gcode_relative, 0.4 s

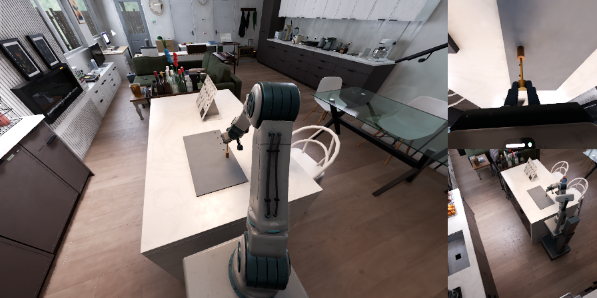R 650 -122 144, 55 6 -83, -12 99 -1, 17. Base. Head -19 42. Camera 3 123 713, 70 -24 -67, -32 -95 0

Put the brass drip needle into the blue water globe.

G91 G1 X0.2 Y-0.2 Z12.7 A0.0 B0.0 C0.0 S0.0
